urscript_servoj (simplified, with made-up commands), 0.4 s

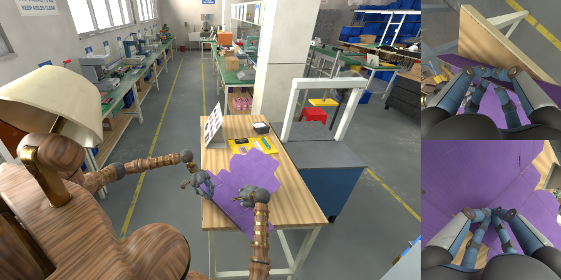R joints 48 37 -62 100 50 -75 25, 794 -154 48, 46 48 -74, 88 -12 47, 4, tips 0 -11 179, 11 1 180, -1 12 180, -11 0 180. L joints 44 59 -83 102 82 -74 -14, 662 21 63, -1 -57 -82, -42 75 -51, 2, tips 0 11 177, 11 1 177, 0 -11 176, -10 -2 177. Torso joints 283. Base. Camera -33 -467 1019, 69 47 -54, 56 -83 0
right: servoj([0.8450, 0.6464, -1.0783, 1.7496, 0.8809, -1.3143, 0.4433])
right: rq_move(250)
right: set_thumb([0.000, -0.011, 0.179])
right: set_index([0.011, 0.001, 0.180])
right: set_middle([-0.001, 0.012, 0.180])
right: set_ring([-0.011, 0.000, 0.180])
left: servoj([0.7765, 1.0273, -1.4532, 1.7736, 1.4339, -1.2998, -0.2444])
left: rq_move(252)
left: set_thumb([0.000, 0.011, 0.177])
left: set_index([0.011, 0.001, 0.177])
left: set_middle([0.000, -0.011, 0.176])
left: set_ring([-0.010, -0.002, 0.177])
set_torso([0.283])
set_base([0.000, 0.000, 0.0000])

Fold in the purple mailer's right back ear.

right: servoj([0.9673, 0.6218, -1.0665, 1.8182, 1.0613, -1.3893, 0.2287])
right: rq_move(255)
right: set_thumb([0.000, -0.006, 0.177])
right: set_index([0.004, 0.002, 0.176])
right: set_middle([-0.002, 0.006, 0.176])
right: set_ring([-0.005, 0.000, 0.176])
left: servoj([0.7706, 1.0273, -1.4556, 1.7624, 1.4346, -1.3027, -0.2455])
left: rq_move(255)
left: set_thumb([-0.001, -0.003, 0.168])
left: set_index([-0.017, -0.006, 0.156])
left: set_middle([0.000, 0.019, 0.154])
left: set_ring([0.021, 0.000, 0.154])
set_base([0.000, 0.000, -0.0003])
